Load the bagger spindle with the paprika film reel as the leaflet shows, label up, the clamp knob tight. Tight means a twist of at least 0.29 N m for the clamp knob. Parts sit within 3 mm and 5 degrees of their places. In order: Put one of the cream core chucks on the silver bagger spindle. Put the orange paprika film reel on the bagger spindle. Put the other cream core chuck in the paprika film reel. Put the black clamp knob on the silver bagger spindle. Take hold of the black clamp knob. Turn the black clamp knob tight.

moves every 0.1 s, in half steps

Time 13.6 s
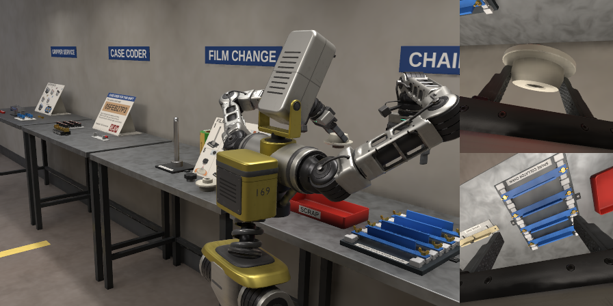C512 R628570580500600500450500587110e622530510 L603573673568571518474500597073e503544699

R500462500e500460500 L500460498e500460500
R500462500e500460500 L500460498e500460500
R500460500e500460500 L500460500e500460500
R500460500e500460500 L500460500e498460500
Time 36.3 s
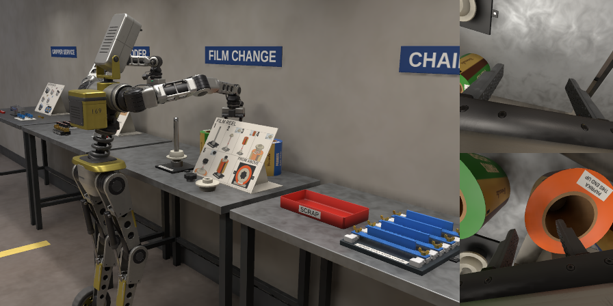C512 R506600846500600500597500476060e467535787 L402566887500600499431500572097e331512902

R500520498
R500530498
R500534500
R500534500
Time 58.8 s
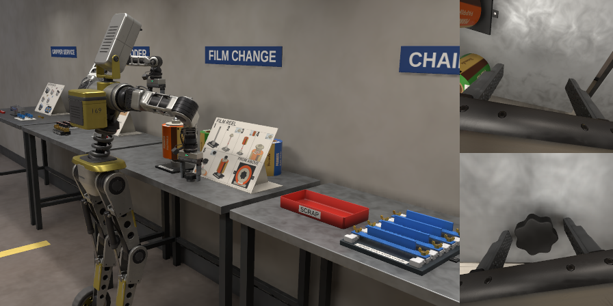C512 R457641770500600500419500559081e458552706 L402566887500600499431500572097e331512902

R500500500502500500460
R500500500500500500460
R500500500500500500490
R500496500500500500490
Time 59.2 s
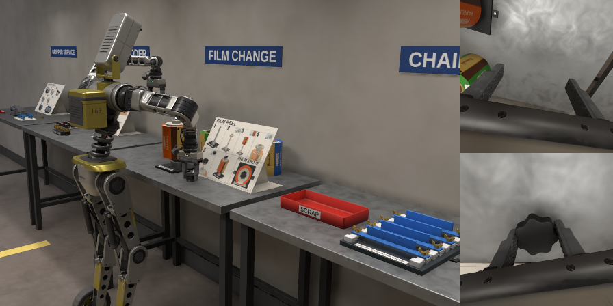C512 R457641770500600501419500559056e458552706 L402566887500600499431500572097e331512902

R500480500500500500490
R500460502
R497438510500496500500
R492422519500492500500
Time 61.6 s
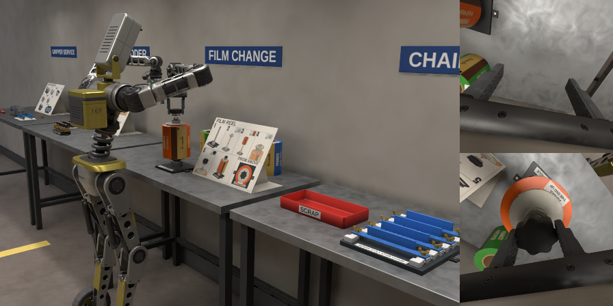C512 R435573828500600501400500493056e470523765 L402566887500600499431500572097e331512902

R500504498
R500508498
R502510498
R500510498
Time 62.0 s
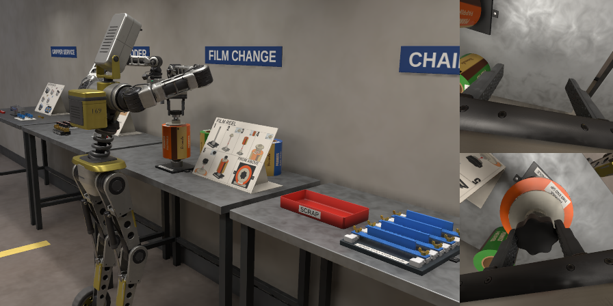C512 R435575828500600500400500493056e470523765 L402566887500600499431500572097e331512902

R500508498
R500504500
R500502498
R500504498
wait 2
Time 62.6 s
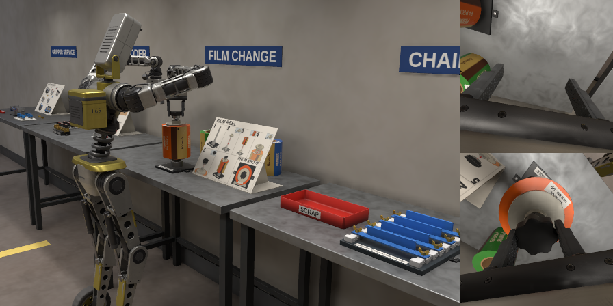C512 R435576828500600501400500493056e471524765 L402566887500600499431500572097e331512902

R500504498500530500500
R500504498500562500500
R500504498498586500500e494482499
R500504498498600500500
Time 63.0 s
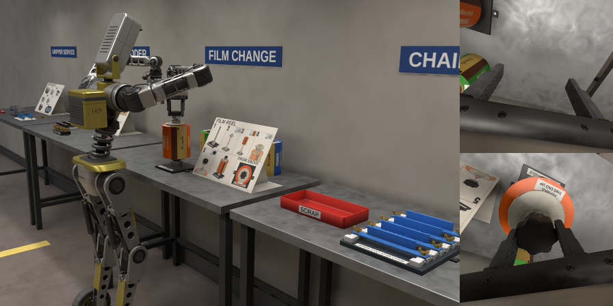C512 R435576828500600501405500532056e470522765 L402566887500600499431500572097e331512902

R500504498500608500500
R500504498500610500500e491478495
R500504498500610500500
R500504498500608500500
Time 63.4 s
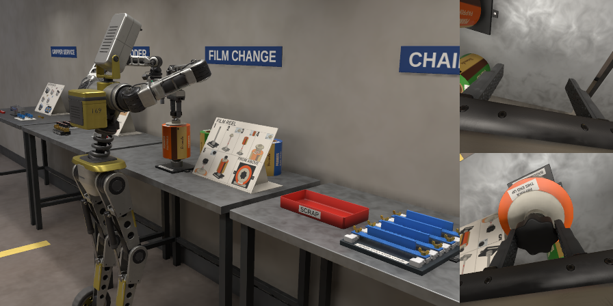C512 R435576828501600500458500591056e468517764 L402567887500600499431500572097e331512902

R500504498500608500500e490476497
R500504498500610500500
R500504498500610500500e487476495
R500504498500610500500
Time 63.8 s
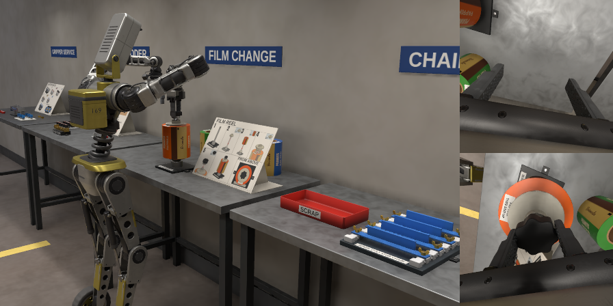C512 R435576828501600500537500593056e466512763 L402567887500600499431500572097e331512902

R500504498500610500500e486474497
R500504498500608500500
R500504498500608500500e484472498
R500504498500610500500
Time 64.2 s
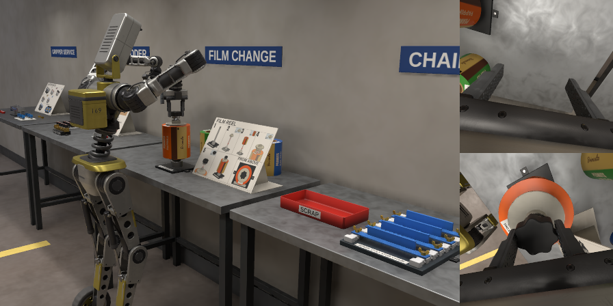C512 R435576828500600500593500537056e462507763 L402566887500600499431500572097e331512902

R500504498500610500500
R500504498500610500500e478470498
R500504498500610500500
R500504498500610500500
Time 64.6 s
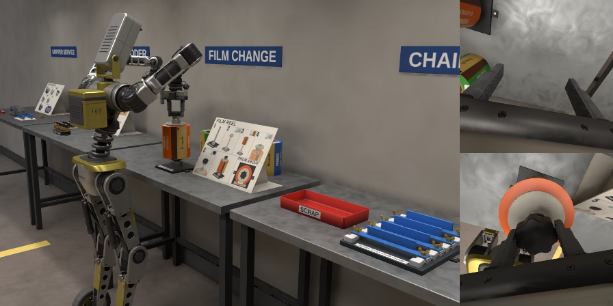C512 R435576828500600500590500456056e458500763 L402567887500600499431500572097e331512902

R500504498500608500500e470468501
R500504498500608500500
R500504498500610500500e480480502
R500504498500610500500e494494501
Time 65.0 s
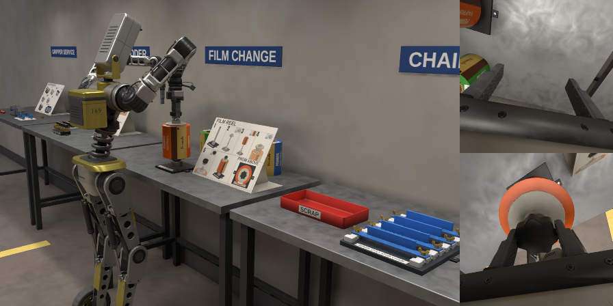C512 R435577828500600500530500405056e452495763 L402566887500600499431500572097e331512902

R500504498500610500500e498498500
R500504498500610500500e498498500
R500504498500610500500
R500504498500608500500
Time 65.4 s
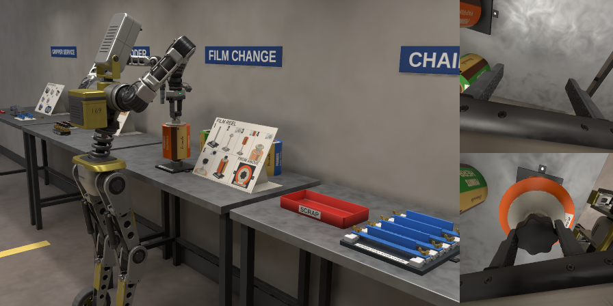C512 R435577828500600500451500413056e451493763 L402566887500600499431500572097e331511902

R500504498500608500500
R500504498500608500500
R500506498498594500500e434458519
R500504498498574500500e404450528
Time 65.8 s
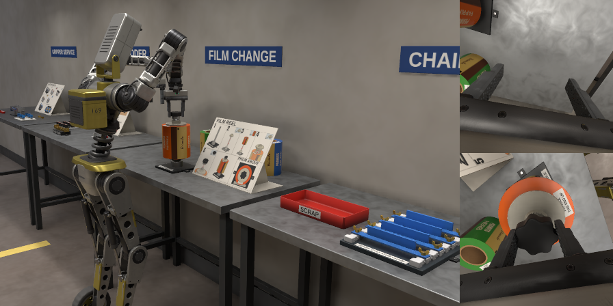C512 R435577828500600501404500472056e440485766 L402566887500600499431500572097e331512902

R500504498500544500500e428466523
hold
hold
hold
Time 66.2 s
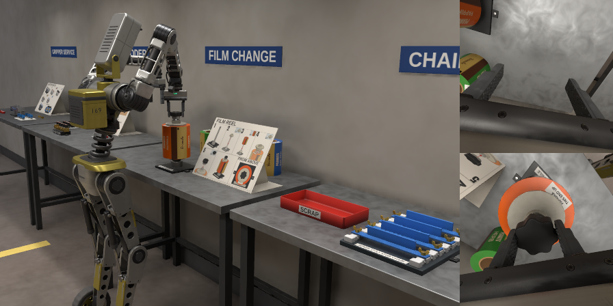C512 R435577828500600501400500491056e431481768 L402566887500600499431500572097e331511902

R500500500
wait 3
R500500500500500500514
hold
hold
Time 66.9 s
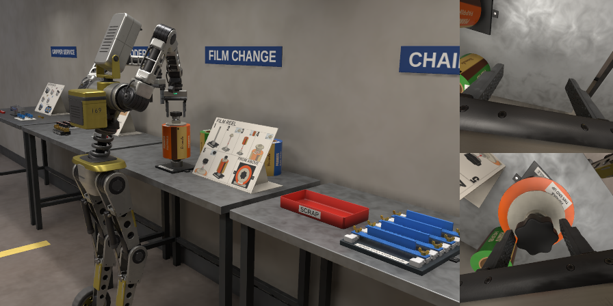C512 R435577828500600501400500491070e431481768 L402566887500600499431500572097e331511902

hold
R500500500500498500500
R500502500500476500500
R500504498500448500500
R500504498498420500500e551524487
